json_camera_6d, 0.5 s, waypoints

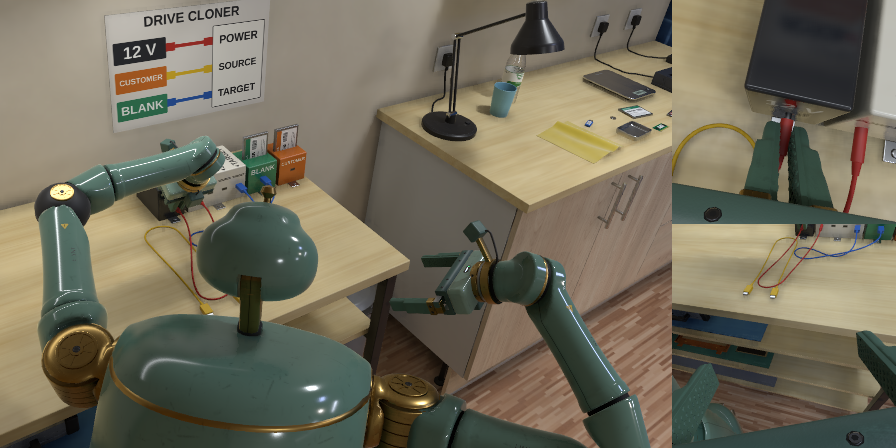R 131 97 1144, -77 6 63, 51 -54 67, 110. L -358 -43 1543, -43 42 80, 78 -27 56, 9. Base. Camera 938, 12 -81 -57
{"right": {"position": [0.131, 0.097, 1.144], "rotation": [-0.380, -0.840, -0.387, 0.507, -0.539, 0.672], "gripper": 0.110}, "left": {"position": [-0.358, -0.043, 1.543], "rotation": [-0.451, -0.866, 0.215, 0.783, -0.268, 0.561], "gripper": 0.009}, "base": [0.000, 0.000, 0.000]}

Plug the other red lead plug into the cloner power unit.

{"right": {"position": [0.130, 0.096, 1.145], "rotation": [-0.381, -0.840, -0.386, 0.507, -0.539, 0.673], "gripper": 0.110}, "left": {"position": [-0.363, -0.048, 1.549], "rotation": [-0.447, -0.870, 0.208, 0.784, -0.269, 0.560], "gripper": 0.000}, "base": [0.000, 0.000, 0.000]}
